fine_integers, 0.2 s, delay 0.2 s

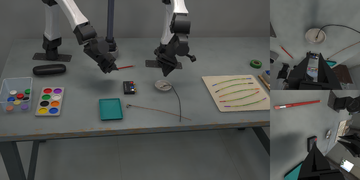R 243 53 80, -9 71 -70, -34 64 69, 0. L 269 282 92, 6 -43 -90, 99 12 1, 28. Camera 1381 96 865, -78 4 -62, -1 100 7
24267,5309,8022,-5400,27916,11988,0,26867,28201,9217,18399,20770,-4055,2790

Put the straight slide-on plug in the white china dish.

done
